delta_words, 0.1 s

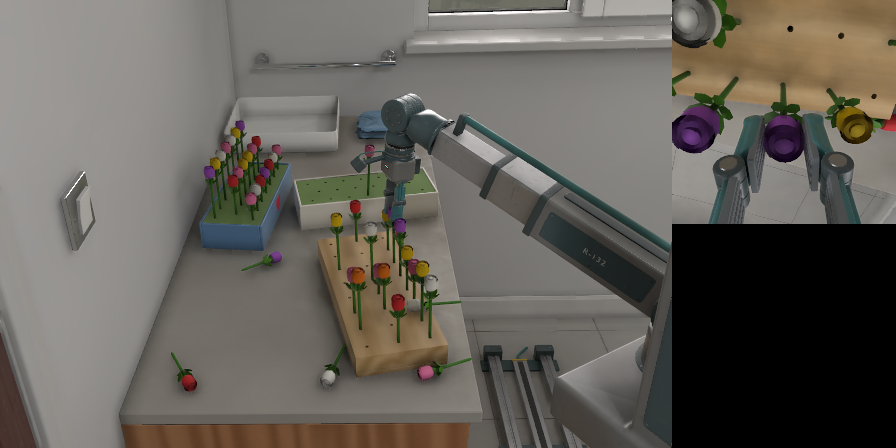R 102 799 1461, -8 100 -3, -34 0 94, 25. Base. Camera 983, -2 49 87, 100 3 0

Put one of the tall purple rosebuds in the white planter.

R up 8 close 3
